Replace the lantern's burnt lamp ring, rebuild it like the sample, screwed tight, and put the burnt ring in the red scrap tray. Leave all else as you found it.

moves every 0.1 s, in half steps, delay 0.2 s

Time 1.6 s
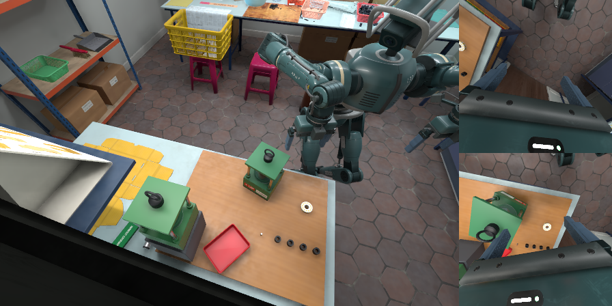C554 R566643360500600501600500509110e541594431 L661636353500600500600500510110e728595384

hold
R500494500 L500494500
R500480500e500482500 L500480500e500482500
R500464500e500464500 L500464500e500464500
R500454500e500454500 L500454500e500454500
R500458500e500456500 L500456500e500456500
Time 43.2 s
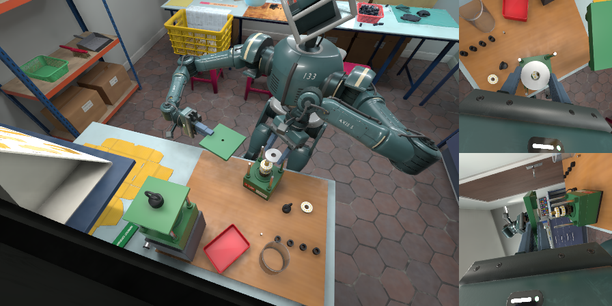C554 R487644374581501441500600501009e454640481 L541645349465591478447500585054e626613329

L561538423
L558546424
L555552426
L553560430
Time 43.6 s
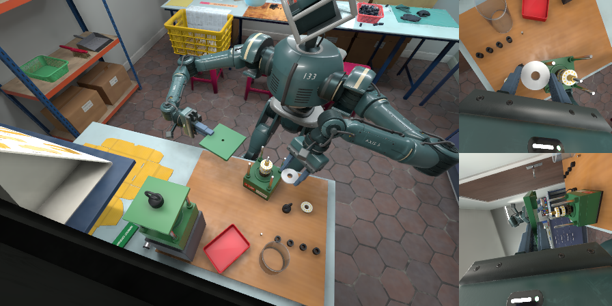C554 R487644374581501441500600501009e454640481 L554653332465591479447500585054e645620333

L551566436499502497500
L547574443
L540582448
L534590456
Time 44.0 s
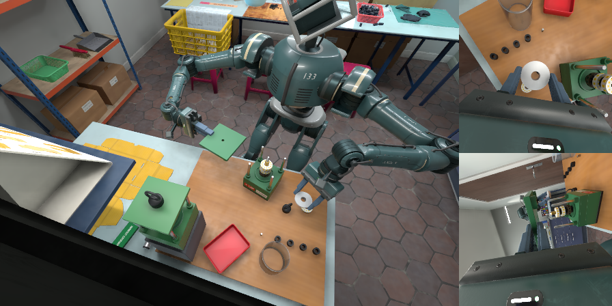C554 R487644374581501441500600501009e454640481 L564667318466592479448500585054e657625338

L527594466
L518594480
L510586489
L504564497e496510498
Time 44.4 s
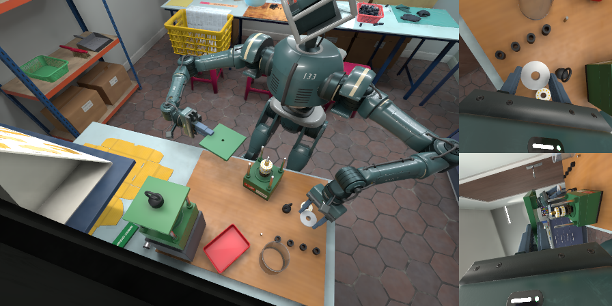C554 R487644374581501441500600501009e454640481 L570687310466592479448500585054e661630340

L502542501e495504497
L500522500
L500510500500500500518
hold
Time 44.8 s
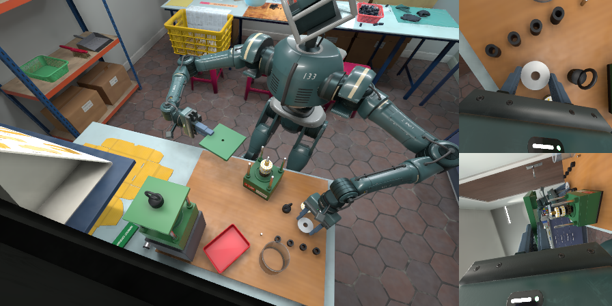C554 R487644374581501441500600501009e454639481 L570697310465591478447500585054e660632340

L500502500
hold
hold
hold
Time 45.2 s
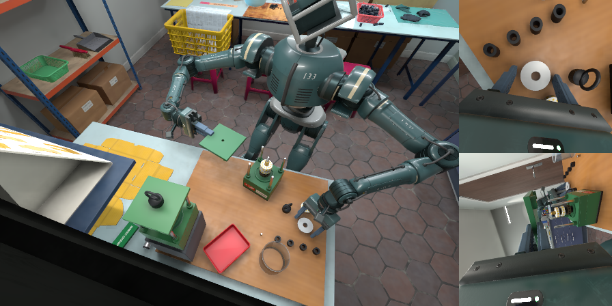C554 R487644374581501441500600501009e454640481 L570698310466591479448500585072e660632340

L500476500
L500450500
L496424503
L491408509
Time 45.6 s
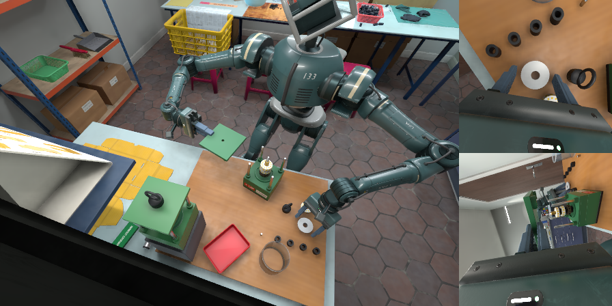C554 R487644374581501441500600501009e454640481 L570693310466591478447500585072e661631340

L482400518
L475402530
L465410541
Re500502500 L459418549502500501488e464474478
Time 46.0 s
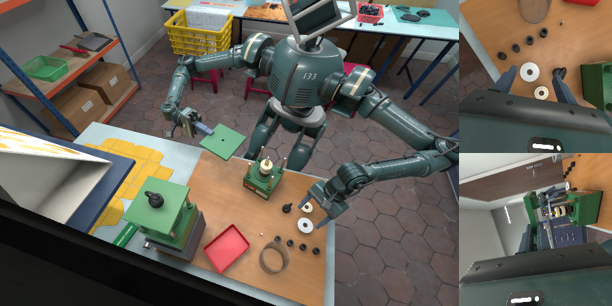C554 R487644374581501441500600501009e454640481 L567672314466591478448500585072e660627339

L453426557
L448434566
L444444571
L441450574500498500500
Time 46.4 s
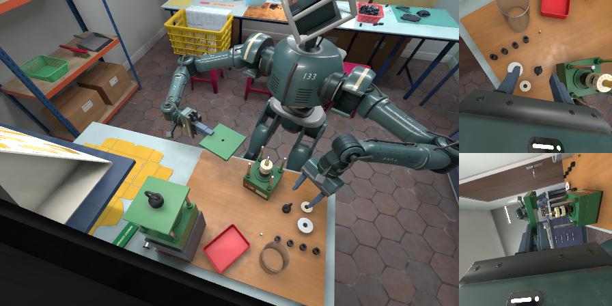C554 R487644374581501441500600501009e454640481 L558656326465591479448500585060e650622334

L440458575
L438464579e413466483
L438470579e412462489
L442478574
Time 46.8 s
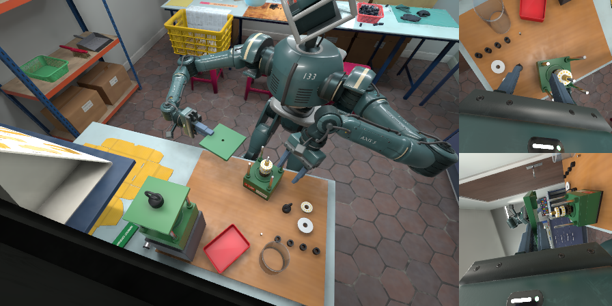C554 R487644374581501441500600501009e454640481 L545647342466592479447500585060e632615330

L455490558
L470498539
L485510517
L496520505
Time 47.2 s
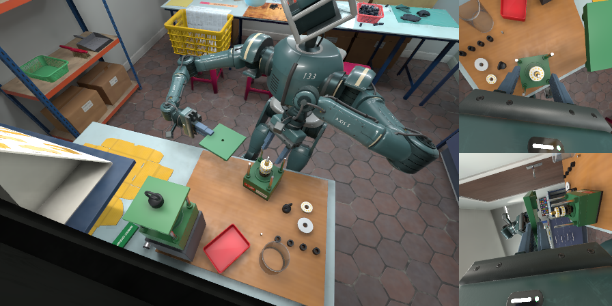C554 R487644374581501441500600501009e454640481 L536644355466592478447500585060e617610329

L500516500
hold
hold
L502520501499500502500
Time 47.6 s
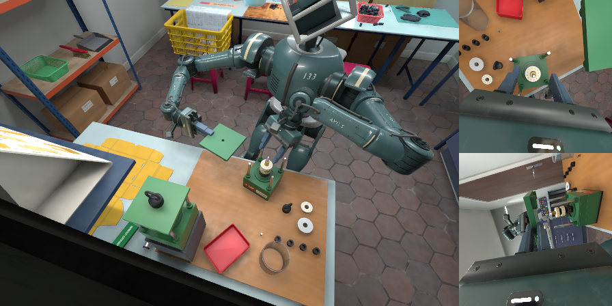C554 R487644374581501441500600501009e454640481 L535647356466592479447500585060e616612329

L502540501
L500558500
L500568500
L502572501
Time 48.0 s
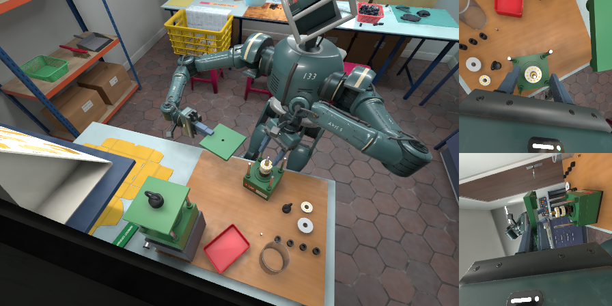C554 R487644374581501441500600501009e454640481 L535654356465591478447500585060e617616329

L502564501
L500546500
L500530500500500500473
L500516500
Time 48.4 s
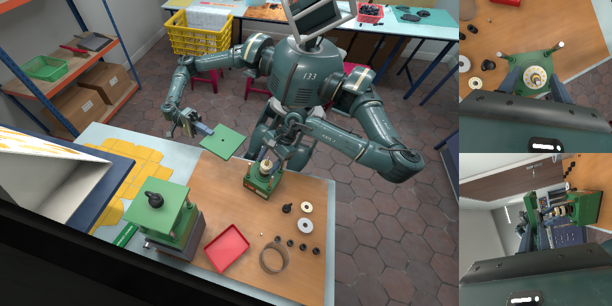C554 R487644374581501441500600501009e454640481 L535667356465591478447500585060e618623328

L500508500
hold
hold
L500484500
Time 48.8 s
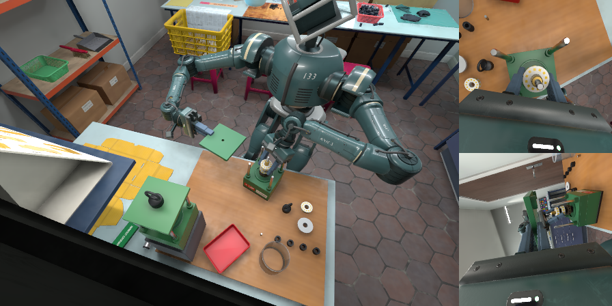C554 R487644374581501441500600501009e454640481 L535669356465591478447500585043e618624328

L500464500
L500442500
L500428500e498456504
L500422500
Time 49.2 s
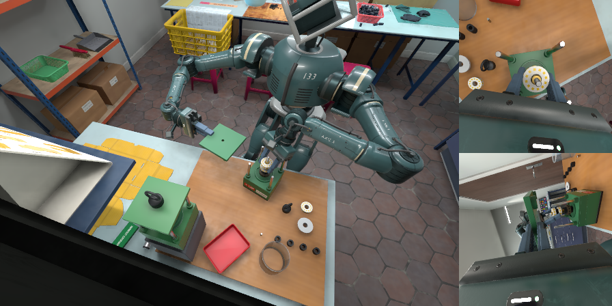C554 R487644374581501441500600501009e454640481 L535663356465591478447500585043e618621328

L500426500
L499442497
L502462492
L508478469500494500500
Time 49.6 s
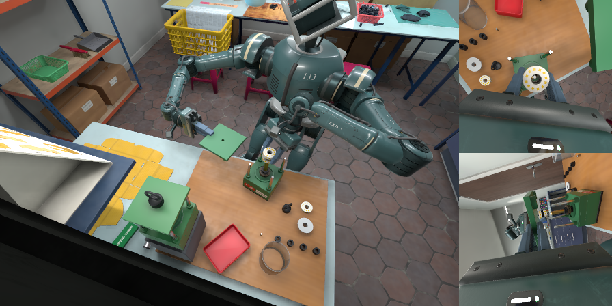C554 R487644374581501441500600501009e454640481 L535648356465591478447500585043e617612329

L517490442500486500500
L524504416500480500500
L529518403500478500500
L528534400500478500500
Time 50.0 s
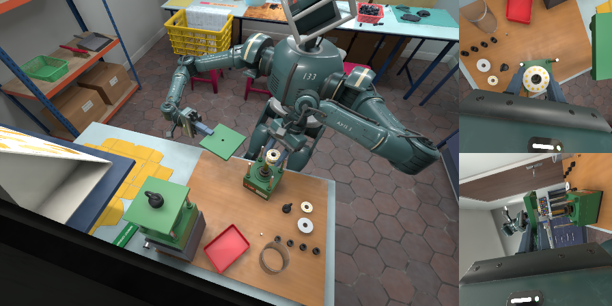C554 R487644374581501441500600501009e454640481 L538645345467591476440500580043e623613329

L528550405498478499500
L524566416498480499500
L521578428498484499500e528530502
L518590444498488499500e523532502
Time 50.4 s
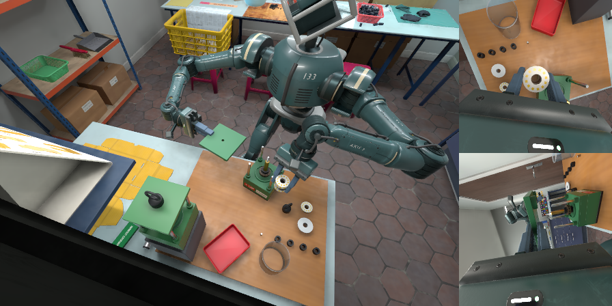C554 R487644374581501441500600501009e454640481 L544655324472591471428500569043e632619329

L515598454500490500500e519532502
L511602468500492500500
L509602477499494502500
L505600489
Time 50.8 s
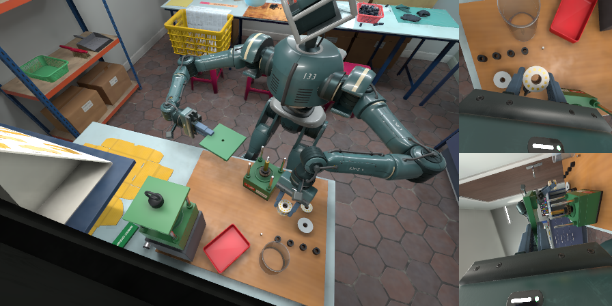C554 R487644374581501441500600501009e454640481 L546676314475592469423500563043e635626330

L503592495
L501568498
L500544500
L500524500
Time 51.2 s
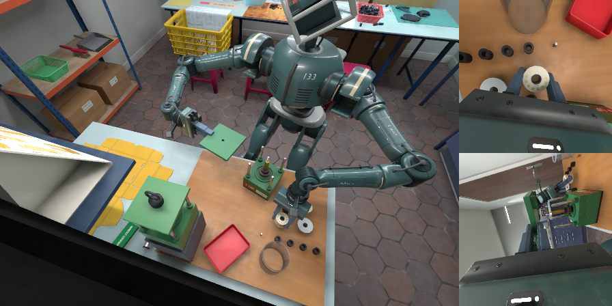C554 R487644374581501441500600501009e454640481 L547695312474591468422499562043e635634330

L500510500500500500517
hold
L500500500
hold
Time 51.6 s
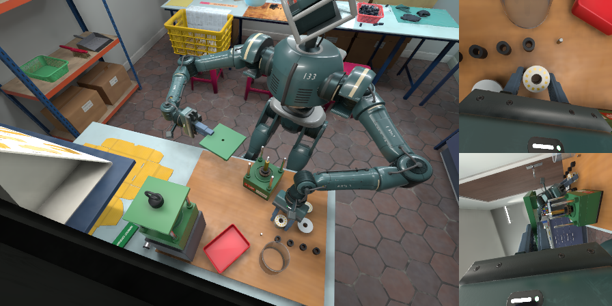C554 R487644374581501441500600501009e454640481 L547698312474591468422499562053e635635330

hold
hold
L500478500
L500454500
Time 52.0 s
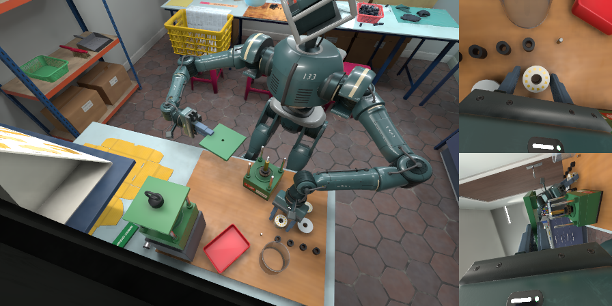C554 R487644374581501441500600501009e454640481 L547698312474591468422499562060e635635330

L498426499
L500410500
L497400507
L495400515501502498500e495456496
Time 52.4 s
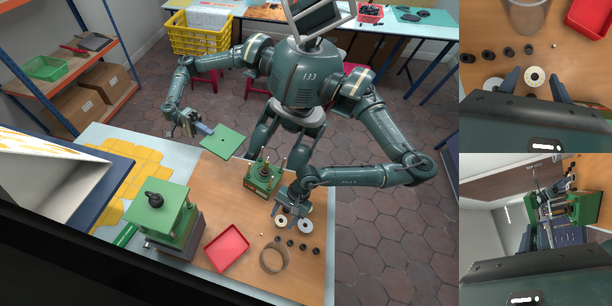C554 R487644374581501441500600501009e454640481 L547683312474591468422499562060e636630330

L491404529501506498500
L487408540500510500486
L482418556500512500500
L480426566500514500500
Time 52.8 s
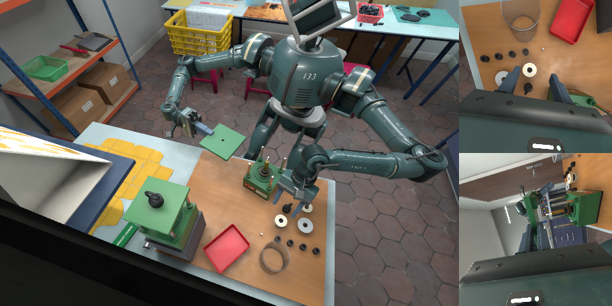C554 R487644374581501441500600501009e454640481 L545663318473591469425500566057e635622330

L478438578500518500500
L476450588502520501500
L473464594502522501500
L472476595500522500500e456474499
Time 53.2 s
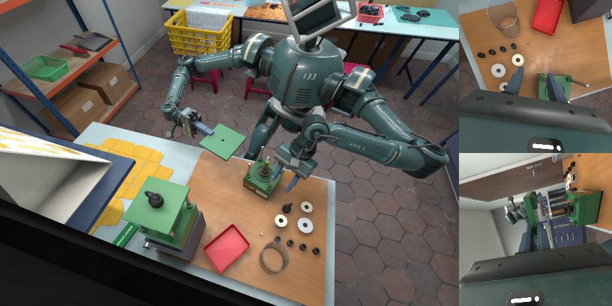C554 R487644374581501441500600501009e454640481 L541649334469591473433500575046e628616329

L476488588500520500500
L479496576500516500500
L488504549502510501500
L493510523502506501500
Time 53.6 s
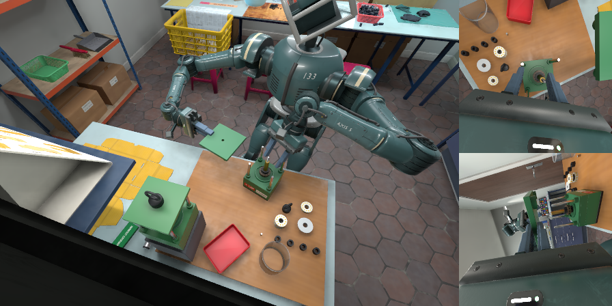C554 R487644374581501441500600501009e454640481 L536646353466591477445500583046e619612329

L498508508
hold
hold
hold
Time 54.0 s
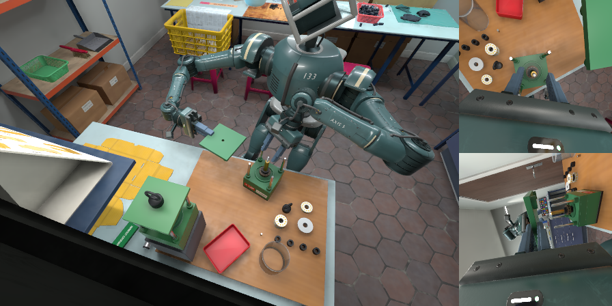C554 R487644374581501441500600501009e454640481 L536647356465591479447500585046e617612329

L500520500
L500544500
L500566500
L501576498
L500578500
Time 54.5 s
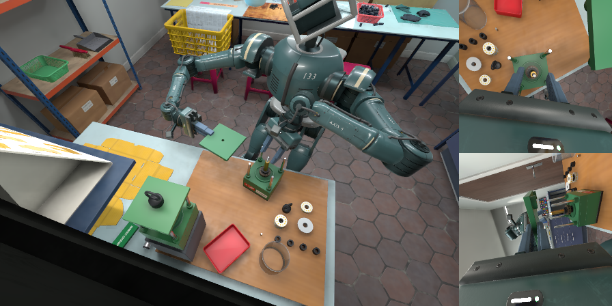C554 R487644374581501441500600501009e454640481 L536653356465591479447500585046e618616329

L502570501
L502554501
L502536501500500500473
L500518500
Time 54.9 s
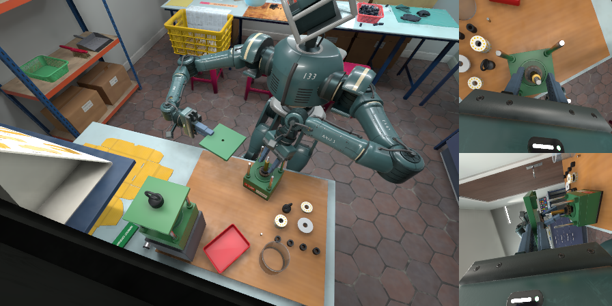C554 R487644374581501441500600501009e454640481 L535667356465591479447500585046e618623328

L500506500
hold
hold
hold
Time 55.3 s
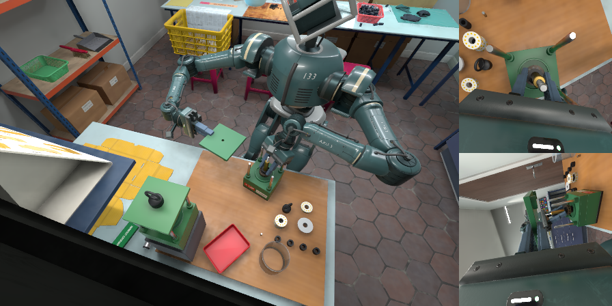C554 R487644374581501441500600501009e454640481 L536672356465591479447500585027e618626328

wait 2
Re500500500 L500482500e497482501
L498460499
L498438499
L500426500
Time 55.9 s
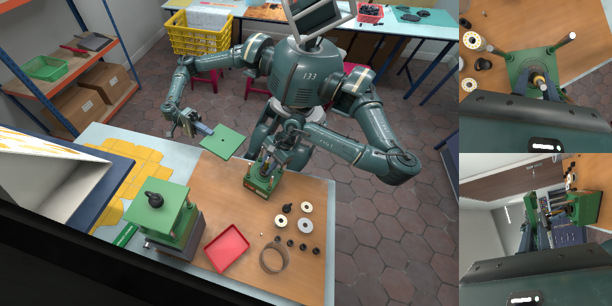C554 R487644374581501441500600501009e454640481 L536670356465591479447500585027e618622328

L500422500
L500422500
L498428499
L501440498
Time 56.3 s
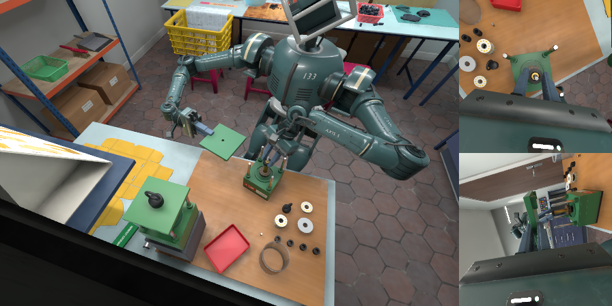C554 R487644374581501441500600501009e454640481 L536654356465591479447500585027e618615329

L513466491500496500500
L528494478500490500500
L554520461500482500500
L573534448500476500500
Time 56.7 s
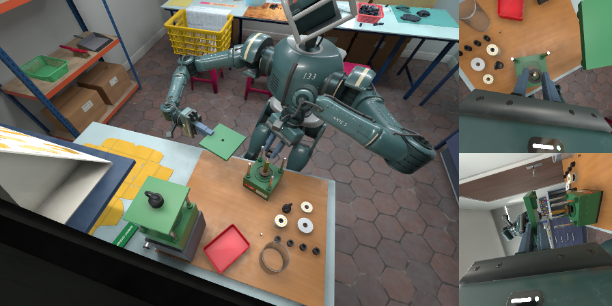C554 R487644374581501441500600501009e454640481 L537644355466591478445500584027e620611329

L586544441499472497500e595526510
L586552441499470497500e599528516
L582560444500472500500e594530525
L579566447500474500500
